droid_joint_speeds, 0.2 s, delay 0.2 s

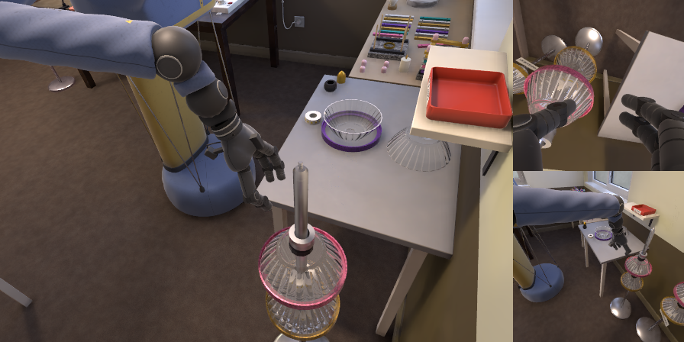R joints 94 72 -104 100 -57 -6 10, 799 -553 921, 38 11 -92, -29 96 0, 68, tips 0 -46 176, 15 45 177, -15 44 178. Torso joints 725. Base. Camera 1082 -972 1500, -42 56 -71, 85 51 -10

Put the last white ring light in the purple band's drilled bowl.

[0.00, -0.22, -0.06, 0.25, -0.14, -0.11, 0.32, 0.55, 0.000, 0.000, 0.000, 0.000, 0.000, 0.000, 0.000, 0.000, 0.000, -0.008, 0.000, 0.000, 0.00]
